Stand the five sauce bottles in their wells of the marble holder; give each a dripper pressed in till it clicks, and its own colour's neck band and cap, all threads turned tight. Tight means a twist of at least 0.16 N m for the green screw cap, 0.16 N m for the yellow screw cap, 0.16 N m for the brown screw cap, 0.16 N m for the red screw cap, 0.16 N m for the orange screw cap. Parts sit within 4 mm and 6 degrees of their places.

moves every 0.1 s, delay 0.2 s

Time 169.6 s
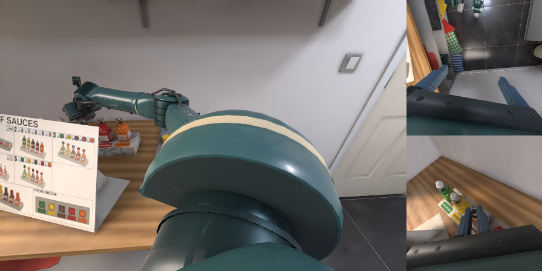C536 R375599409437564545558500581012e478562354 L382543208500600500475500403110e423500145 E424536

R500508500
R501511500
R501514500
R501515500
R501513500
R501510500
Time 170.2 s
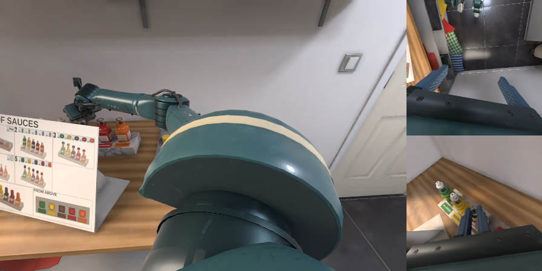C536 R374600409436562545558501581012e478563354 L382543208500600500475500403110e422500146 E424536

R500506500
R500504500
R500502500499500498490
hold
hold
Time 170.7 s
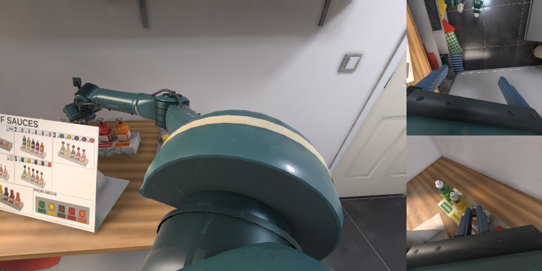C536 R375600409437564545558500581012e478562354 L382543208500600500475500403110e422500145 E424536

R499502501500500500508
hold
hold
R500501500
hold
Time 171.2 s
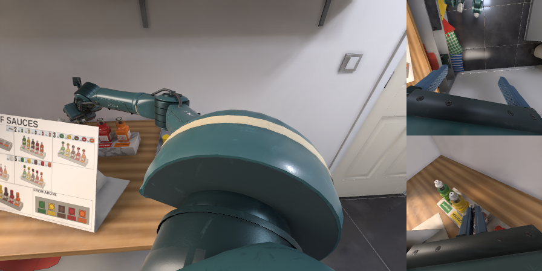C536 R375600409438564545558500581006e478562354 L382543208500600500475500403110e422500145 E424536

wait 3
R501499499
R502497498
R504495498
R504495497500500500522
hold
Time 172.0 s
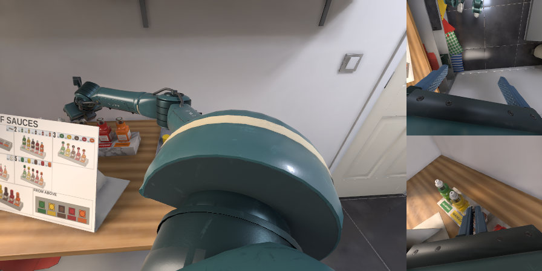C536 R376599408438564545558500581006e479562354 L382543208500600500475500403110e423500145 E424536

hold
hold
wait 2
R500498500
R502488500500501500500
R505478501499503500500
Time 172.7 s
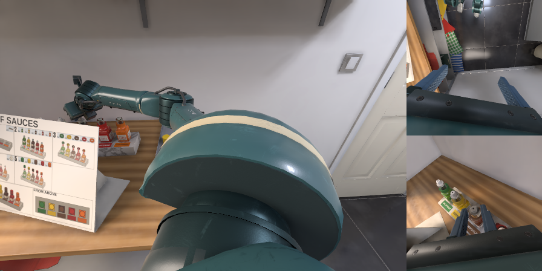C536 R377598408438564545558500581028e481562355 L382543208500600500475500403110e423500145 E424536

R516476502499505500500
R529483504498507499500
R544495506497509499500
R552504507496510499500
R557511508496511498500
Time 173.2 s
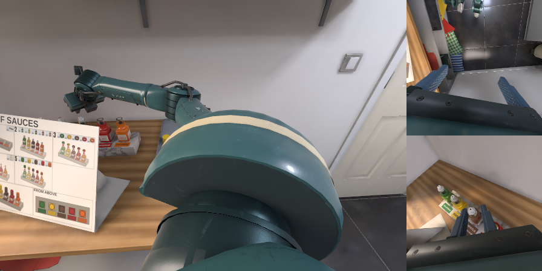C536 R384590408441566548564501577028e487558358 L382543208500600500475500403110e423500145 E424536

R557515507496511498500
R557517507496511498500
R558517507496511498500
R558517507496512498500
R558517507496512498500
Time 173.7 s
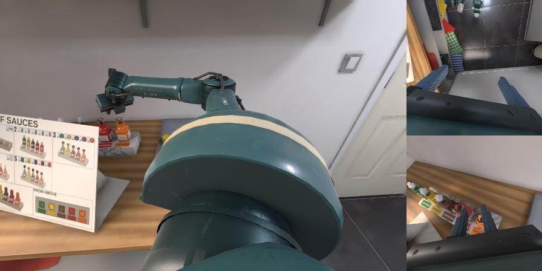C536 R412595412453570554577503563028e510553361 L382543208500600500475500403110e423500145 E424536

R557517507496511498500
R556517507496511498500
R558517507496511498500
R557516506496511498500e526482490
R557516506496511498500
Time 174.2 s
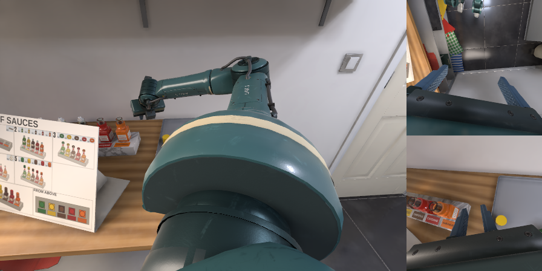C536 R442604415467575557589504546028e528542358 L382543208500600500475500403110e423500145 E424536

R557517506496512499500
R558518506496512498500
R557517506496511498500
R557516506496511498500
R557516506496511498500
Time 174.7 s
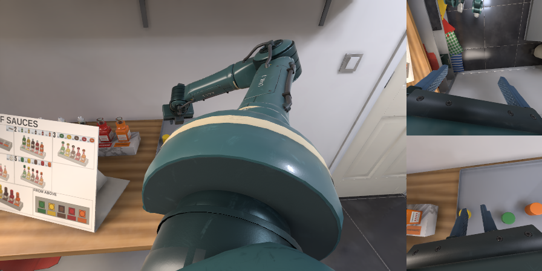C536 R472613418481580557596505526028e539533353 L382543208500600500475500403110e423500145 E424536

R558517506496511498500
R558517506497511498500
R557516506497512498500
R556516505496512498500
R550514504496510499500
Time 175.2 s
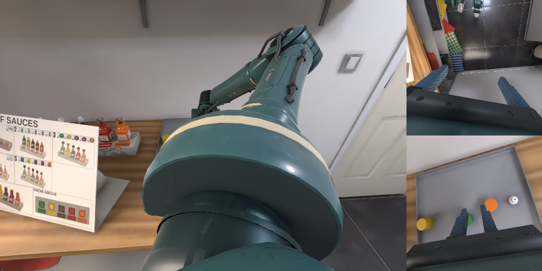C536 R502621422494584554600503506028e544527349 L382543208500600500475500403110e423500145 E424536

R542512504497508499500
R524506502
R508502500
R501500500
hold
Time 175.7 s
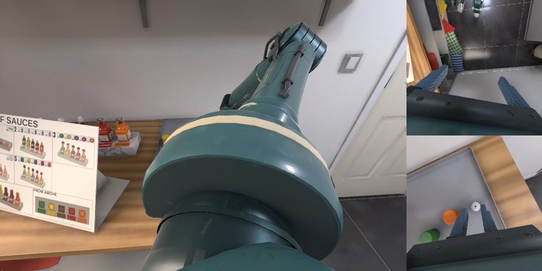C536 R525627424504587550600501490028e544526349 L382543208500600500475500403110e423500145 E424536

R500501501500501500492
R500503504
R500505508
R501508509
R501510507
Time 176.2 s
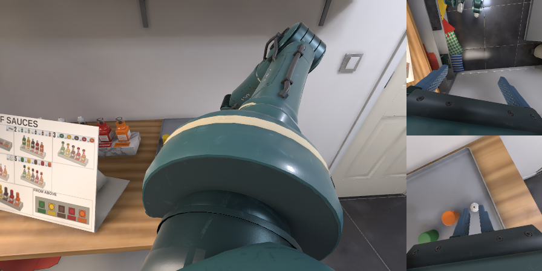C536 R525628424505587550599500489020e544526349 L382543208500600500475500403110e423500145 E424536

R500511504
R500510501
R500507500
hold
hold
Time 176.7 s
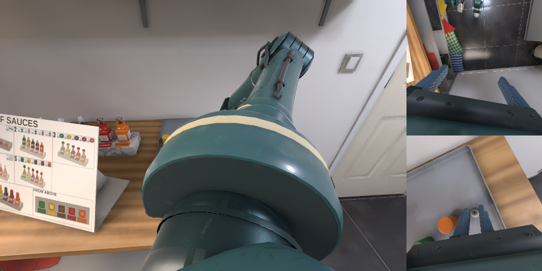C536 R525633427505587550599500489020e541530352 L382543208500600500475500403110e423500145 E424536

hold
R500500500500500500488
hold
hold
hold
hold
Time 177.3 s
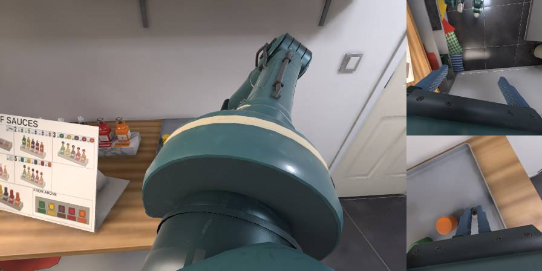C536 R525634427505587550599500489012e541531352 L382543208500600500475500403110e423500145 E424536

hold
R500489500500499500490e507496496
R498478500e512490491
R491468498500496500500
R480466496500493500500
R465468495500491499500
